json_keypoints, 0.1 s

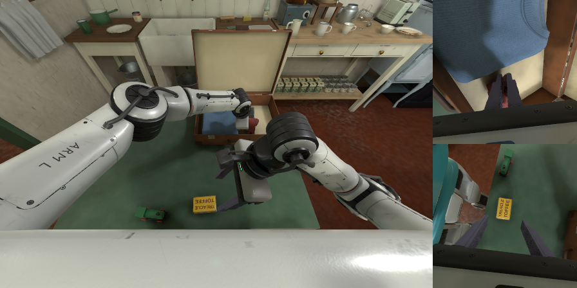R 268 -15 146, -3 38 -93, 100 8 0, 80. L 631 -141 39, 43 -27 -86, 89 -4 46, 10. Base. Head 0 55. Camera 142 0 560, 57 0 -82, 0 -100 0
{"right": {"points": [272.1, -59.9, 256.5, 217.9, -18.7, 145.7, 318.0, -10.4, 145.4]}, "left": {"points": [579.0, -109.3, 142.9, 643.9, -141.8, 46.2, 617.5, -140.6, 32.6]}, "base": [0.0, 0.0, 0.000], "head": [0.000, 0.960]}

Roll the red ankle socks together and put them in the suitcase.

{"right": {"points": [272.0, -59.9, 256.5, 217.9, -18.7, 145.7, 318.0, -10.3, 145.3]}, "left": {"points": [574.0, -109.3, 140.9, 637.1, -141.7, 43.3, 614.3, -140.6, 31.5]}}
